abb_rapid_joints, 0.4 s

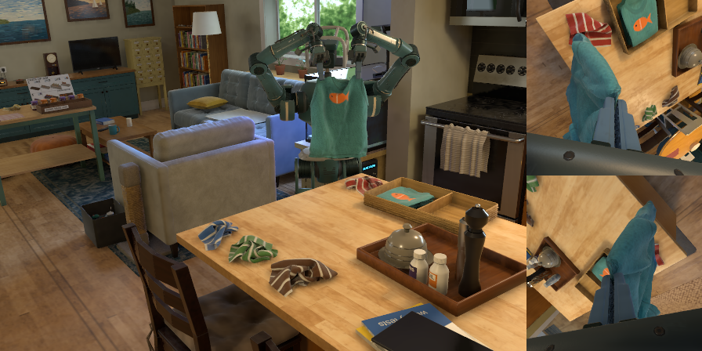R joints 141 26 -86 86 115 -101 -26, 411 -78 478, 42 9 -90, -90 -1 -43, 3. L joints 142 26 -89 86 116 -99 -27, 417 78 475, 43 -9 -90, 90 0 43, 3. Torso joints 457. Base. Camera 2656 -352 843, -94 0 -33, 2 100 -5
T_ROB_R: MoveAbsJ [140.6,25.6,-86.4,85.9,114.8,-101.2,-25.9], vmax, fine, tool0;
T_ROB_R: g_MoveTo 2.9;
T_ROB_L: MoveAbsJ [142.1,26.2,-89.5,86.3,115.7,-98.6,-26.7], vmax, fine, tool0;
T_ROB_L: g_MoveTo 2.9;
Set_torso [457.1];
Set_base [0.0,0.0,0.0];

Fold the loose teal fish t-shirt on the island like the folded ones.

T_ROB_R: MoveAbsJ [140.6,25.8,-86.4,86.0,114.7,-101.2,-25.9], vmax, fine, tool0;
T_ROB_R: g_MoveTo 3.0;
T_ROB_L: MoveAbsJ [142.1,26.1,-89.5,86.2,115.8,-98.6,-26.6], vmax, fine, tool0;
T_ROB_L: g_MoveTo 1.0;
Set_base [1.8,-5.3,0.4];
